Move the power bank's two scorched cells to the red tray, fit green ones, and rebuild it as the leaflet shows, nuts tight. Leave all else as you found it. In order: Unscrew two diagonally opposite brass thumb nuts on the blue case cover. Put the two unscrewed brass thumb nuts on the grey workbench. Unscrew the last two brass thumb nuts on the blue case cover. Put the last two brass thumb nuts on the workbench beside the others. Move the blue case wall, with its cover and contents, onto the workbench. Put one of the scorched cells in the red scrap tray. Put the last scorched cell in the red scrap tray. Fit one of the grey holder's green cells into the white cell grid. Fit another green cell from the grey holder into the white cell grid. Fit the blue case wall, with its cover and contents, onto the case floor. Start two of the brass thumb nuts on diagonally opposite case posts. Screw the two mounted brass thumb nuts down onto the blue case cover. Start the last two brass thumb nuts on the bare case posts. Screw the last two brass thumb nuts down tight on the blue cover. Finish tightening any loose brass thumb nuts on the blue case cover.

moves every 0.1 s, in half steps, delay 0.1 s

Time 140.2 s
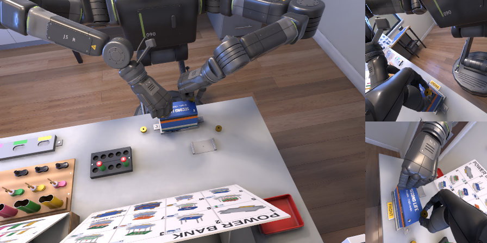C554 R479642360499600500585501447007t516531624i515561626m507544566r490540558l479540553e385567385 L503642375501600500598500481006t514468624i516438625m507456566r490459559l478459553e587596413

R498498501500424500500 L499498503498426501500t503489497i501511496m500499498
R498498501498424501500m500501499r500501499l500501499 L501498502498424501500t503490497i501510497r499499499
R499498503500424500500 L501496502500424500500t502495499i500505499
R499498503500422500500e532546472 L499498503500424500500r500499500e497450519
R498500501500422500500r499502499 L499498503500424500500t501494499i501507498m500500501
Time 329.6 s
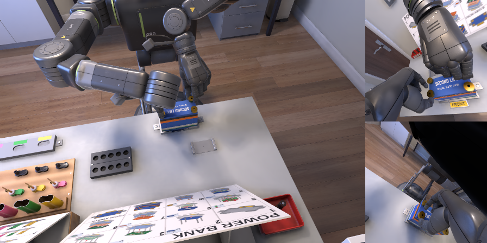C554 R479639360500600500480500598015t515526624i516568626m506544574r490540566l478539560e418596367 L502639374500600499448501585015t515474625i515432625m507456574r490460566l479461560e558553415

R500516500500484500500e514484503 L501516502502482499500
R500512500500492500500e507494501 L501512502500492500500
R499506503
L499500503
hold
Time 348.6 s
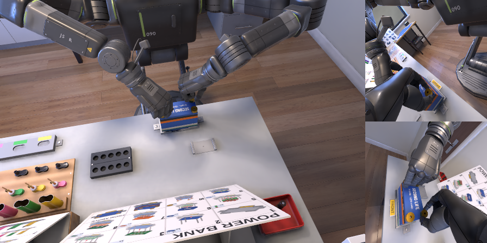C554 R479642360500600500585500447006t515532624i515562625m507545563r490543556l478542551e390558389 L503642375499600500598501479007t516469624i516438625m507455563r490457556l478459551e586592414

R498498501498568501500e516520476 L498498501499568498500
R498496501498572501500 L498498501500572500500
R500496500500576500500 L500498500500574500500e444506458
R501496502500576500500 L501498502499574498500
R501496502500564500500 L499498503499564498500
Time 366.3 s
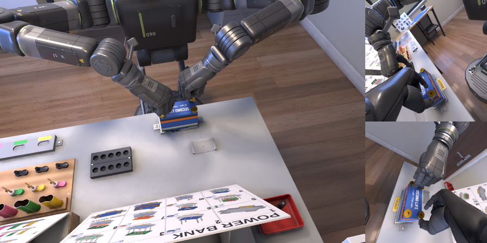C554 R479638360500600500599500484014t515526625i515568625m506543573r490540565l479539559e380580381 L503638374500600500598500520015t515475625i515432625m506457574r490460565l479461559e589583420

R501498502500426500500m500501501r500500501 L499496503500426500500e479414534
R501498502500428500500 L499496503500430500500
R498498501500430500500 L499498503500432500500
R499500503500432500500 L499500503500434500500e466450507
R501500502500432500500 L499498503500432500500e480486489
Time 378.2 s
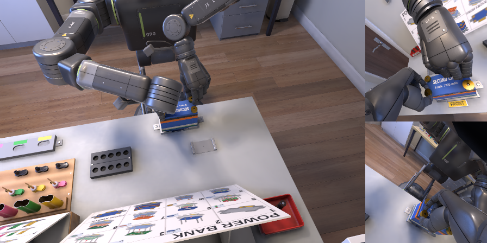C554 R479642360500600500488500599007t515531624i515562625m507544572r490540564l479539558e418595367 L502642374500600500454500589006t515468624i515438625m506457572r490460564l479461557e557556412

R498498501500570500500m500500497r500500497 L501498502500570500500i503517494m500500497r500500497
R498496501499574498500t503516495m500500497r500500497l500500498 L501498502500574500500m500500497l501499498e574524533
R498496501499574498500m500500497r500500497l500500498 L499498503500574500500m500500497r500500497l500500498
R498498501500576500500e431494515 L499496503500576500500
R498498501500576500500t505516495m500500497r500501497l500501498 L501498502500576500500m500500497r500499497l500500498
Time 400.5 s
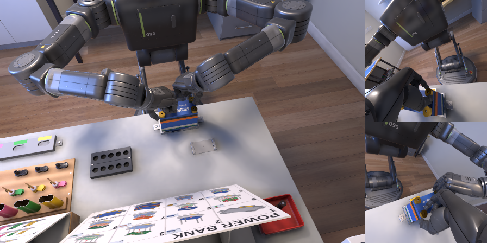C554 R479642360500600500571500570011t515528624i515565626m506543574r490541566l478539560e395607370 L502642374500600500563500422007t516468624i516438625m506455562r490457556l478458551e573593402

R499500503500508500500t501504500i500500499e494494502
R498500501500510500500t501504499i501493498
R498498501500512500500t501512496i502485496m500500498r500500497l500500498
R501498502500522500500t502519493i504477492m500500497l501500497
R501498502500536500500t502520493i504477492m500500497r500500497
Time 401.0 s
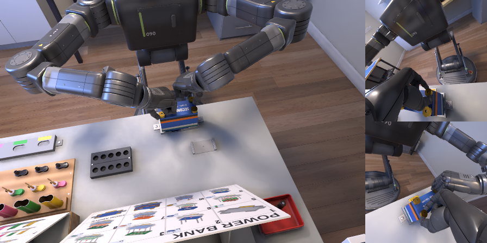C554 R479642360500600500577500563007t515531624i515562626m506543573r490541565l478539558e393606371 L503642374500600500563500422007t516469624i515438626m506455562r490457556l478458551e573593402

R498498501500532500500t502517494i503481493m500500497r500500497l501501497
R498498501500516500500t502515495i502484494m500500497r500500497
R498498501500514500500t504517495i502482494m500500497r500500497l500500498
R498498501498526501500t505519494i503480493m500500497r500500497l500500498
R498498501498526501500t505520493i503479492m500500497l500500498e481488507
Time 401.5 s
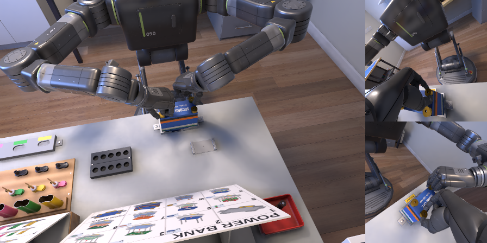C554 R479643360500600501590500544006t513532624i516561626m506543568r490541560l479540554e388605373 L503642374500600500563500422007t516469624i515438626m506455562r490457556l478458551e573593402

Rm500500497r500501497l500501498
Rm500500497l500501498 Lt499490497i502512496
Lt499491497i502511496
Rt508519493m500501498r499501499l500501499 Lt498491497
R498498501500506500500
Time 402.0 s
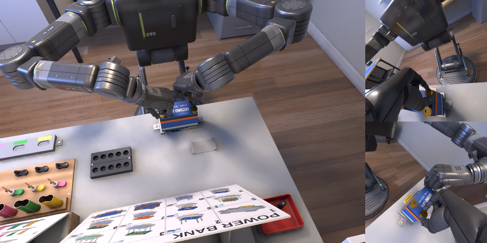C554 R479642360500600500593500536005t512532624i517561626m507544564r490541557l478541551e386604374 L503642374500600500563500422007t516469624i516438625m506455562r490457556l478458551e573593402

R498498501500512500500
R498498501500522500500
R498498501498532501500
R498498501498532501500 Lt499490498i502512497
R499498503500526500500 Lt499488497i502514496
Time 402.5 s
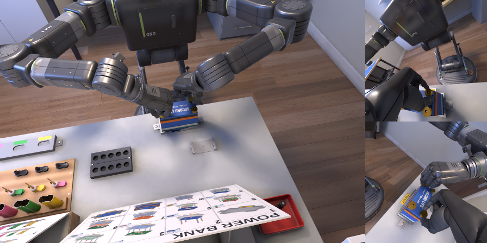C554 R479642360500600500598500519006t512532623i517561626m507545563r490542556l478542551e383603375 L503642374500600500563500422008t515469624i516438625m506455562r490457556l478458551e573593402

R500498500500518500500t510519494r500501499 Lt499485496i502516495
Lt500484494i503518493
Lt499486495i502516494
Lt498492498i501511497
Lt499489497i502513496
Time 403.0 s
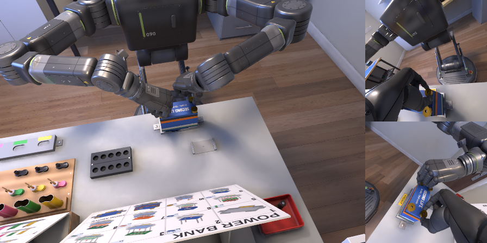C554 R479642360500600500600500509006t513532624i517561626m507545563r490543556l478542551e381602376 L503642374500600500563500422007t515469624i515439625m506455562r490457556l478458551e573593402

R499498503t510520493 Lt499487496i503515495
Lt499484495i503518494
R499498503500506500500 Lt499486496i502516494
R499498503500514500500 Lt500484495i503519493
R499498503500522500500e490484506 Lt500482494i504521492
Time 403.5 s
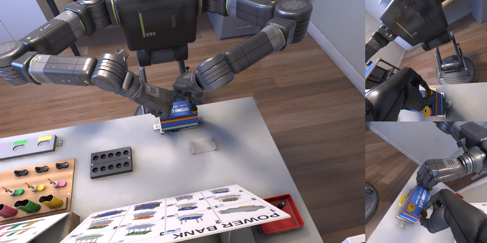C554 R479642360500600500600500507006t515532624i517561626m507545563r490543556l478542551e381602376 L503642374500600500563500422007t515468624i515439625m506455562r490457556l478458551e573593402

R499498503500532500500 Lt500480493i504522491
R499498503500532500500
R499498503500526500500
R499498503498516501500
R498498501498508501500
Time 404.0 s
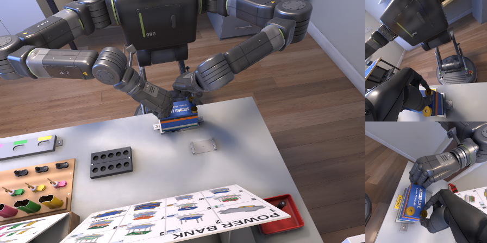C554 R479642360500600501599500483006t515532624i517561626m507545563r490543556l478542551e379598377 L502642374500600500563500422007t516468624i517439625m506455562r490457556l478458551e573593402

hold
hold
R498498501500508500500
R498498501500518500500
R498498501500528500500
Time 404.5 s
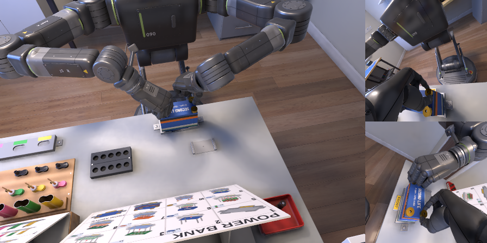C554 R479642360500600500598500478006t515532624i517561626m507545563r490543556l478542551e378598378 L502642374500600500563500422007t516468624i517439625m506455562r490457556l478458551e573593402

R500498500500534500500t510520493
R501498502500532500500
R499498503498524501500
Re504488500
hold
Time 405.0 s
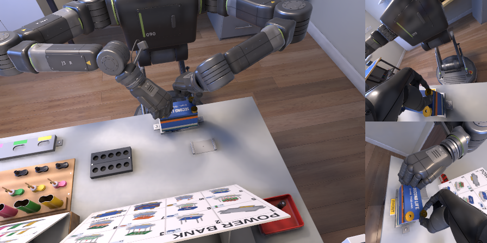C554 R479642359500600500590500456006t516531624i517561626m507545563r490543556l478542551e378596378 L502642374500600500563500422007t516468624i517439625m506455562r490457556l478458551e573593402

R501498502500502500500
hold
hold
hold
hold
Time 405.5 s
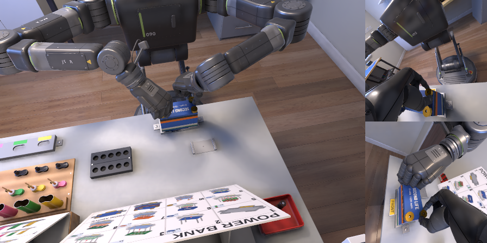C554 R479642359500600500589500455006t518531624i517561626m507545563r490543556l478542551e378594378 L502642374500600500563500422007t515468624i517439625m506455562r490457556l478458551e573593402

R500498504
hold
Rt505520492i502480492 Lt501480493
hold
hold
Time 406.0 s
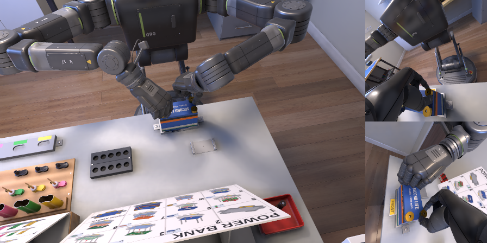C554 R479642359500600500589500455006t518532624i516561626m507545563r490543556l478542551e378594378 L502642374500600500563500422007t516468624i517439625m506455562r490457556l478458551e573593402

R501498504501508502500
R501498504500518500500
R500498504500528500500
R499498503500534500500
R501498502500530500500
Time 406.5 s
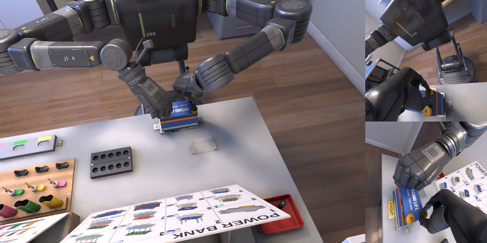C554 R479643360500600500582500443006t516532624i516561626m507544563r490543556l478542551e379594378 L502642374500600500563500422007t516468624i517439625m506455562r490457556l478458551e573593402

R501498502500524500500
hold
hold
hold
R498498501498510501500
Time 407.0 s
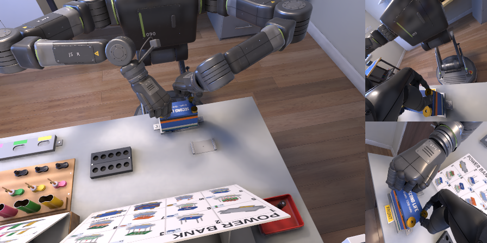C554 R479643360501600500574500433007t515531624i516561626m507544563r490543556l478542551e381593377 L502642374500600500563500422007t516468624i517439625m506455562r490457556l478458551e573593402

R499498503500518500500
R499498503501528502500e521484494
R498498501501534502500 Lt502480493
R496498500498532501500t500516495m500501500
R495498498498524501500
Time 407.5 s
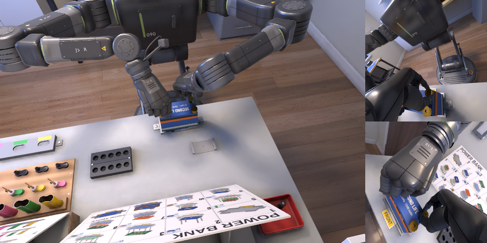C554 R480643360501600500559500419000t524539621i516560625m507545563r490543556l478542551e385590376 L503642374500600500563500422006t515468624i517439625m506455562r490457556l478458551e573594402

R493498499499514503500t493510497i503481492
hold
hold
R491498499500502500500t495508497i501486495 Lt502485495i501517494
Rt499503499i500496499 Lt501495499i500506499
Rt500499500i500501500 Lt500501500i501500500
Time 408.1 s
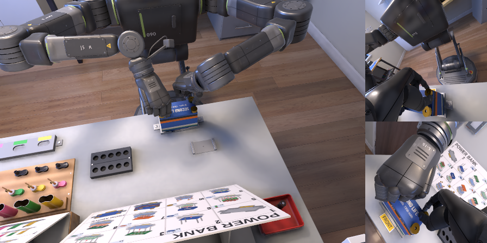C554 R480642360501600500552500414000t524540622i517559625m507545563r490543556l478542551e387589375 L502642374500600500563500422007t515468624i516438626m506455562r490457556l478458551e573593402

R493498499501500502500i500501500 L498496501t500501500i501499500
R493498499t499498500i500501499 Lt500502500i500499500
Rt499497500i500501499 Lt500502500i500498500
Rt496493501i499504500m500499502r500499501l500499501 L499498503t500504500i500497500
Rt492490502i498505500m500499505r500499502l500500503 Lt500503500
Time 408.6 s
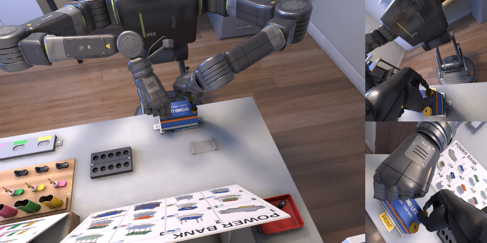C554 R479642360500600500552500414003t526537622i518563625m507545563r490543556l478542551e387589375 L502642374500600500563500422011t515471624i517435626m506455562r490457556l478458551e573593402

Rt489488502i498505500m500500506r500498506l500499504 Lm500501505r500501502l500501501
Rt488490501i498502500m500500506r500499504l501497504 Li499499499m500501506r500502506l501502505
Rt495497501m500500502r500498504l501498505 Lm500500506r500502504l500502504
R501496502t500501500m500500502r500498503 Lm500500506r501503504l500500504
R501494502m500500502r500499503 L501494502m500500502r501502504l501501504
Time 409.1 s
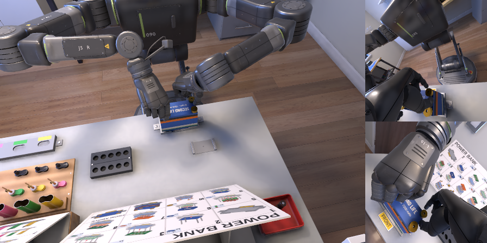C554 R479642360500600500552500414018t513524624i515568625m507544570r490540562l478539557e387589375 L502642374500600500563500422015t515474624i516433625m506455569r490459560l478460555e573593402

R501488502500498500500t501501500l500500502 L501488502499496498500i499500500m500500502l501501504
R499482503500494500500m500500502r500501502 L499482503500490500500m500500502r500500502
R500480504500484500500 L499480503498474501500r499499501
R499480509500472500500m499500502l501500500 L501482502498456501500r499499501l500500501e529486525
R499484518499460498500 L501486502500438500500m500500501r500499501e540482536
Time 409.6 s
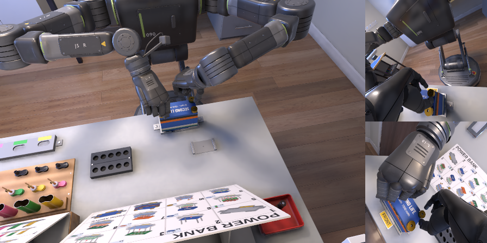C554 R479639360500600500558501419016t515525624i515568625m507544573r490540565l478539560e385589376 L502639374500600499573499431015t515474624i515432625m507456573r490460565l479461559e575592404

R495490526499452498500 L501488502500428500500r500500501e545482542
R495496530500448500500m500500501 L499494503500422500500m500501501r500500501e547484548
R495496530500448500500 L499496503498422501500
R495498530500450500500 L501498502499422503500e538466552
R494500528500450500500 L501498502501422502500
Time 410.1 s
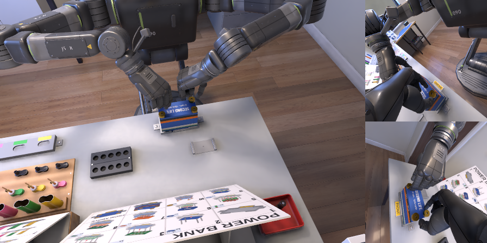C554 R478638367500600500588500452016t515525624i515568625m506544574r490540565l479539560e378591379 L502638374501600500600499491014t515474624i515432625m507457574r490460566l479461560e586587415

R497498519500450500500 L501496502500420500500
R498498512500450500500 L499498503498424501500
R499500507500458500500 L499502503498436501500e490438530
R499508503502468499500 L499506503501450502500
R498514501500478500500e503510497 L499512503500466500500
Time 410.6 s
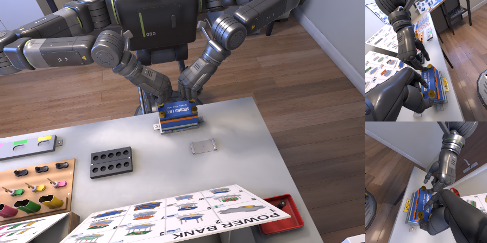C554 R477638370500600500600500491016t515525624i515568625m506544574r490540565l479539560e376596379 L503638374500600499585500553014t515474624i515432625m507457574r490460566l479461560e589573425

R498518501500488500500 L499518503500480500500
R501516502500494500500 L501518502500490500500
R501514502500496500500 L501514502500494500500
R501508502
R499502503
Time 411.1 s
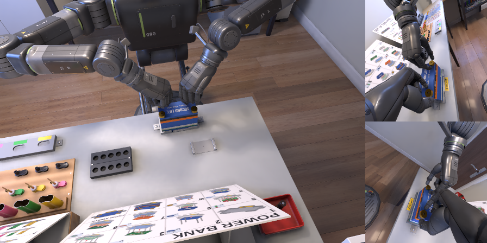C554 R477642370500600500600500500016t515525624i515568625m506544574r490540565l479539560e376599379 L502642374500600500576500565014t515474624i515432625m507457574r490460566l479461560e586569426

hold
hold
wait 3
R500498500
hold
hold
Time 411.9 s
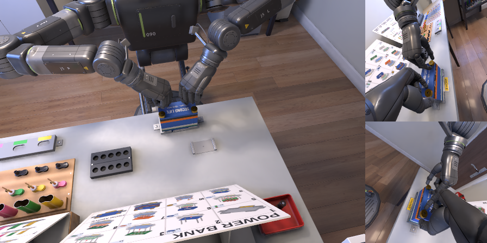C554 R477643370500600500600500500016t515525624i515568625m506544574r490540565l479539560e376599379 L502642374500600500576500564014t515474624i515432625m507457574r490460566l479461560e586569426

hold
R499496503500504500500t500504500i500496500 L501498502500502500500t500495500i500504500
R499496503500506500500 L501500502500506500500
R499498503500508500500t500504500i500495500 L499500503500508500500i500504500
R499498503500508500500t500504500i500495500 L499498503500508500500t500501500i501504500
R499498503500510500500i500497500 L499498503500510500500i501504500
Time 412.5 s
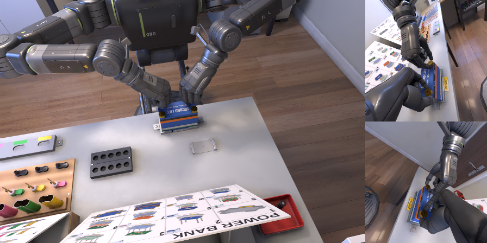C554 R477642370500600500600500496010t515530624i515564626m506544574r490540565l479539560e376599379 L503642374500600500579500561009t515470624i515436625m507457574r490460566l479461560e587570426

R500498500500514500500t500501500i500500499 L499498503500514500500i500505500
R500498500500528500500t501506498i502491497m500500499l500500499 L501498502500526500500t501492498i501506498r500500499l500500499
R499498503500538500500t502514496i503483495m500500497r500500497l500500497 L501498502500536500500t501484496i502514495m500500497r500500497l501500497e513538488
R499498503499526498500t502520493i503478492 L501498502500528500500t502478493i504520492
R499498503500512500500m500500497r500500497l501500497 L499498503500514500500t500480493m500500497r500500497l501499497
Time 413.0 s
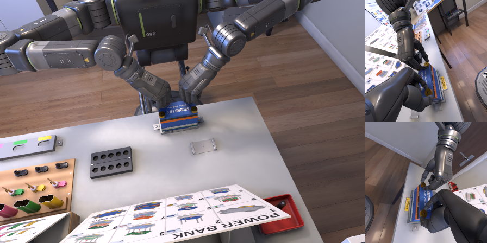C554 R477642370500600500597500474006t514532624i516562625m506544572r490540564l479539558e375597380 L503642374500600500590500543007t517469624i515438625m507457572r490460564l479461558e589576424

R499498503498518501500t503517494i503483494m500500497r500500497l501501498 L499498503500518500500t499480493i503521492m500500497r500500497l501499497
R499498503498528501500t502510497i502489497m500500497l501501498 L499498503500528500500m500500497r500500497
R499496503500522500500t502508498i501491498m500500497r500500497l500500498 L499498503500522500500m500500497r500500497l500500498
R499498503500508500500m500500497l500500498
Rt502508498m500500497r500501497l500500498 Lt498480493m500500497r500499497l500500498
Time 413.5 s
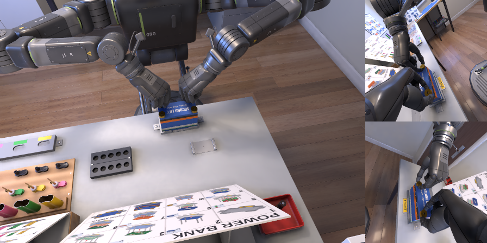C554 R477642370500600500591500459007t514532624i515562626m506544568r490540560l479540554e376595380 L502642375500600500596500528006t518469624i515439625m507457568r490460559l479460554e590581422

Rm500500497l500501498
L500498500500502500500t497480493m500500497l500499498
R500498500500508500500t503509498i502489497m500500497r500501499l500501499 L500498500500508500500t497487496i503515495r499499499
R500498500500516500500t503511497i502487496m500501498l500501499e504488499 L500498500500516500500t497484495i503517494m500499498l500499499e498508490
R499498503500526500500t503510498i502490497r499501499 L500498500498526501500t497482494i503519493r500499499l500499499
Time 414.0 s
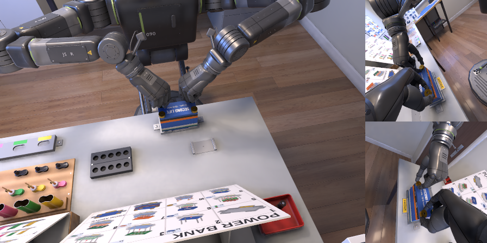C554 R477642370500600500590500456007t515531624i516562626m506545564r490541557l478541552e376595380 L502642375500600500597500524006t517469624i516439625m507456564r490459557l478459552e590582421

R499498503500532500500t502509498i501491497r499501499 L500498500498532501500t497480493i503521492m500499499r500498499
R499498503500530500500r500502499 L499498498500530500500
R499498503500524500500t502510497i501488496 L499498498500524500500i504520492
Rt503513496i502486496 L499498498500514500500
Rt503514495i502484494
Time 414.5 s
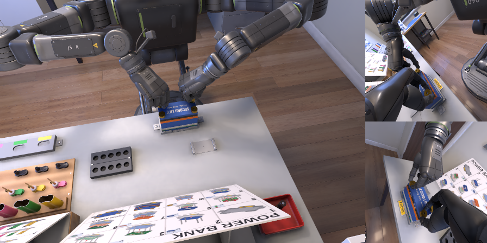C554 R477642370501600500577500436007t514532624i515562625m506545563r490543556l478542551e378592379 L502642375500600500600500501006t519468624i516440625m507455563r490457556l478458551e589586418

Rt503512496i502486495
Rt503507498i502490497 Lt494481493
Rt503510497i502488496
Rt503512497i502486496
R501498502500502500500t503515495i502483494
R501498502500508500500t504517494i503481493 L499498498498508501500
R499498503500516500500t504519493i504479492 L499498498498518501500
R499498503500526500500t504517494i503482493 L499498498500526500500e486508482
R499498503500534500500t504519493i503479492 L499498498499532498500
